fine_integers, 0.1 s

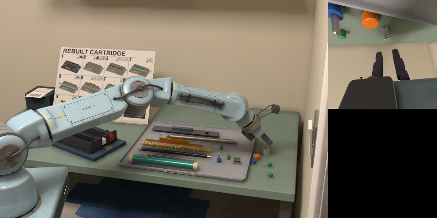R 841 317 841, 66 17 -73, -25 97 0, 21. Base. Camera 447 -1078 1529, 3 93 -37, 100 -4 -2
84109,31694,84079,-2996,23750,1215,2099,0,0,0

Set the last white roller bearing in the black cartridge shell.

84070,31801,83675,-3011,23749,1209,2099,0,7,0
